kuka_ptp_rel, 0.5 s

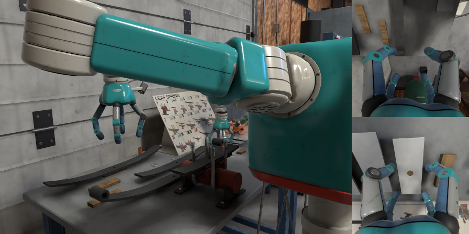R joints 76 43 -87 48 -81 71 147, 600 -336 16, 0 0 -100, 61 79 0, 80, tips 0 -46 123, 47 0 123, 0 46 123, -47 0 123. L joints 73 92 -59 122 -75 91 -79, 368 369 229, 0 -1 -100, -60 -80 1, 77, tips 0 45 123, 45 0 123, 0 -45 123, -44 0 123. Torso joints 430. Base. Camera -201 705 381, 72 -67 -17, -68 -73 -3

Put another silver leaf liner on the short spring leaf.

R: PTP_REL {A1 0.11, A2 0.32, A3 -0.01, A4 0.56, A5 -0.03, A6 0.07, A7 0.28}
R: GRIP(69.7)
R: SET_thumb({thumb_x 0.0, thumb_y 5.2, thumb_z 0.0})
R: SET_index({index_x -5.0, index_y 0.0, index_z -0.1})
R: SET_middle({middle_x 0.0, middle_y -5.4, middle_z 0.0})
R: SET_ring({ring_x 5.0, ring_y 0.0, ring_z -0.1})
L: GRIP(76.2)
